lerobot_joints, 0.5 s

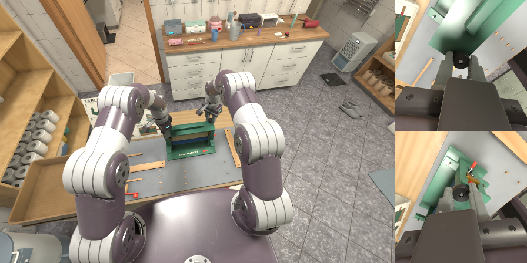R joints -1 49 24 65 -1 42 48, 554 -186 1089, 0 -1 -100, -72 -69 0, 28. L joints -16 42 27 73 0 37 -46, 506 66 1091, 0 0 -100, -88 -47 0, 28. Torso joints 948. Base. Camera 15 -13 1811, 55 -10 -83, -18 -98 0
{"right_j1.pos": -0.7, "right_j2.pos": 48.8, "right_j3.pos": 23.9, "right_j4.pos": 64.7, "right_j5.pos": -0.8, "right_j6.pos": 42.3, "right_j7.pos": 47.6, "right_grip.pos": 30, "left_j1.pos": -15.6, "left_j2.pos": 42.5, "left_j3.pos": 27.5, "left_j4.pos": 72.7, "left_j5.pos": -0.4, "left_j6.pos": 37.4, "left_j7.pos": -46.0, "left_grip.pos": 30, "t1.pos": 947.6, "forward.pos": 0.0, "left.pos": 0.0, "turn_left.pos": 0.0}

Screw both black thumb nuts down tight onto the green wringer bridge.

{"right_j1.pos": -0.6, "right_j2.pos": 48.3, "right_j3.pos": 24.2, "right_j4.pos": 65.1, "right_j5.pos": -0.5, "right_j6.pos": 41.6, "right_j7.pos": 71.1, "right_grip.pos": 0, "left_j1.pos": -15.5, "left_j2.pos": 42.4, "left_j3.pos": 27.6, "left_j4.pos": 72.8, "left_j5.pos": 0.3, "left_j6.pos": 37.3, "left_j7.pos": -70.8, "left_grip.pos": 0, "t1.pos": 947.8, "forward.pos": 0.0, "left.pos": 0.0, "turn_left.pos": 0.0}
